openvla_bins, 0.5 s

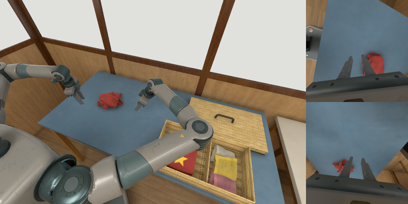R -102 33 941, -45 48 76, -38 67 -64, 34. L -510 -12 994, 4 60 80, -12 -79 60, 36. Base. Camera 1658, 1 -69 -72

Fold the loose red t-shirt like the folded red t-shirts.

93 123 193 146 97 159 67 155 131 128 132 106 95 71 128 128 128
